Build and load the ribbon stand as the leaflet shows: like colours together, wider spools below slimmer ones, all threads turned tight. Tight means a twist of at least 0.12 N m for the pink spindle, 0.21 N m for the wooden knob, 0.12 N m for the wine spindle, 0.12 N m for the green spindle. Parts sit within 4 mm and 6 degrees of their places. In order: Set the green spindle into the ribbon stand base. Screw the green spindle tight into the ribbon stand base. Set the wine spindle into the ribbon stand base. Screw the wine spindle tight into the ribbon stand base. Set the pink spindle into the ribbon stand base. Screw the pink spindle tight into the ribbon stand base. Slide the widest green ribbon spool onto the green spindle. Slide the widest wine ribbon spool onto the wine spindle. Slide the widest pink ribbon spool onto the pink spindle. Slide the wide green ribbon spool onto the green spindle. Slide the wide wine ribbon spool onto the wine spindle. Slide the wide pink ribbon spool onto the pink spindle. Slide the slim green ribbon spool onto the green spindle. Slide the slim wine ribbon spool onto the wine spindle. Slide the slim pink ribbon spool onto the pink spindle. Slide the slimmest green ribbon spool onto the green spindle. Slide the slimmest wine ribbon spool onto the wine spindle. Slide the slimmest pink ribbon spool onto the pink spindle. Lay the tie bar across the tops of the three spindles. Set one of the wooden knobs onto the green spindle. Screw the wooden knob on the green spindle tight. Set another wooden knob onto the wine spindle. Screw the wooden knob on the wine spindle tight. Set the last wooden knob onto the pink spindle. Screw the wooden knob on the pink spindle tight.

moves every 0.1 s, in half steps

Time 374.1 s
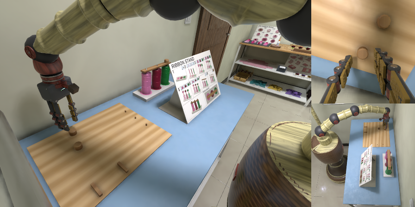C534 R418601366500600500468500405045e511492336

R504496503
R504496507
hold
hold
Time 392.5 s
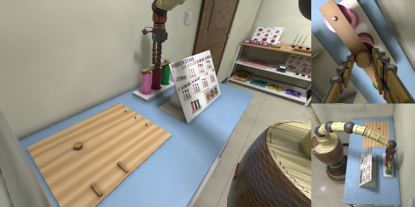C534 R506571474500600500459501591038e560475387

R501496497501374502500
R503496496500374500500
R503498496500374500500
R501496497500374500500
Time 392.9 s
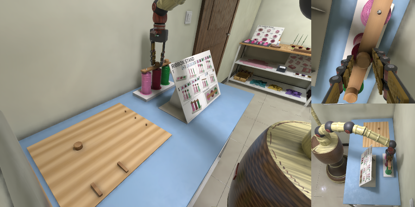C534 R506571474500600500403500525038e560474387

R501496497500372500500
R503496496500372500500
R502496495500374500500
R501494497500374500500
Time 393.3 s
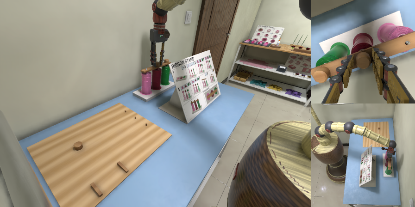C534 R506571474500600500420500440038e560474387

R501496497500374500500
R501496497500374500500
R501496497500374500500
R500494496501374502500
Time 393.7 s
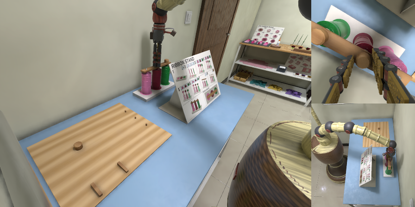C534 R506571474500600500497500400038e560475387

R500496496501374502500
R503494496500374500500
R503496496500374500500
R501496497500374500500
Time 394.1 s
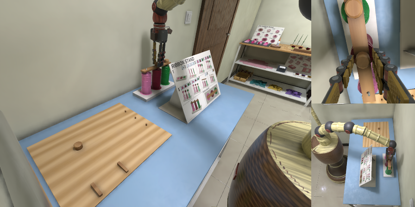C534 R506571474500600500576500435038e560475387

R501496497500374500483
R500496496500374500500
R500496496501382502500
R502496495501422502500
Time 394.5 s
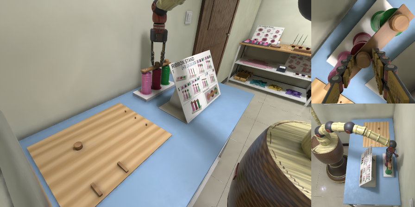C534 R506571474500600500599500517037e560474387

hold
R503496496
hold
hold
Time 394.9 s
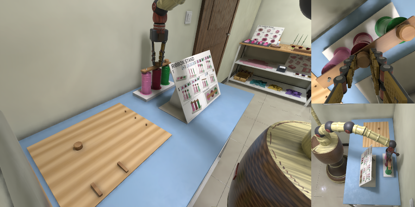C534 R506571474500600500595500530028e560474387

hold
R501496497500500500490
R501496497500508500500
R501496497500550500500
R503496496500594500500
